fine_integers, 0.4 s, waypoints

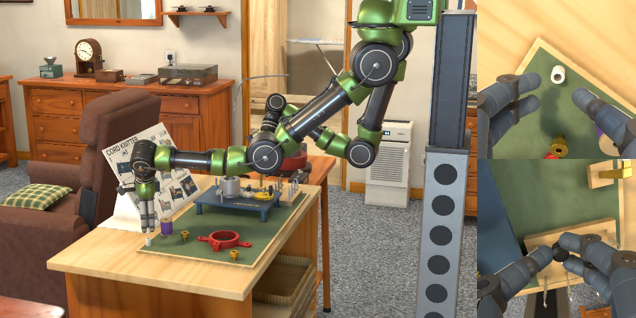R 492 -161 115, 0 -5 -100, -13 -99 5, 6, tips 0 -11 145, 12 11 147, -12 13 146. L 715 341 75, -4 6 -100, 50 -86 -7, 28, tips 0 23 146, 12 -22 147, -12 -22 146. Base. Camera -161 1936 795, 33 -90 -28, -94 -34 -1
49189,-16056,11485,30882,-1955,-6,594,0,-1121,14547,1151,1086,14689,-1152,1281,14636,71456,34143,7484,-29682,-7955,310,2776,0,2273,14575,1151,-2208,14672,-1151,-2218,14647,0,0,0

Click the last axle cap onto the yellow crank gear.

46794,-3264,13589,30990,1083,-19,0,0,-517,14298,1151,535,14499,-1151,884,14486,71462,34160,7472,-29686,-7956,312,2768,0,2281,14571,1151,-2219,14666,-1152,-2229,14641,1,4,-2
